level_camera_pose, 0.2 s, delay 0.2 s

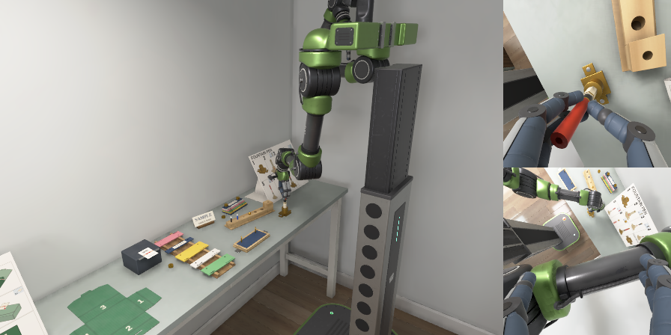R 400 94 1716, -12 99 0, -39 -5 92, 126, tips 0 -75 146, 12 74 147, -12 74 147. L 153 802 1713, 9 97 -23, -35 24 90, 0, tips 0 8 144, 12 -13 147, -12 -5 145. Base. Camera 1723, -1 35 94, 100 3 0
R600524679488599500461495592126t500500500i500500500m500500500 L538701678509597477465524590000t500500500i500500500m500500500 B500500500

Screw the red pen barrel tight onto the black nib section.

L538701678509597477465525590120t500563503i500441500m500438504
